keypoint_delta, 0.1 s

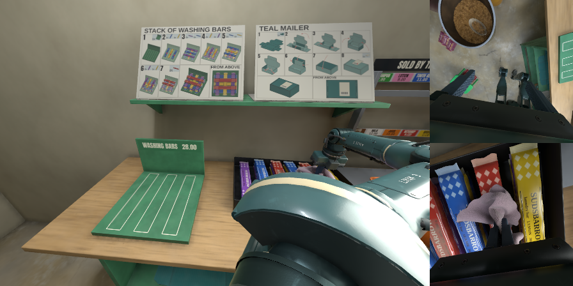R 476 417 526, 2 99 17, 99 0 -13, 4. L -454 146 -53, 0 100 0, 57 0 82, 110. Base. Head -55 26. Camera 506, 0 44 90, 100 0 0

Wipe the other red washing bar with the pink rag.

R504502542506498510497498512 L501500501499499499499499499 B500500500
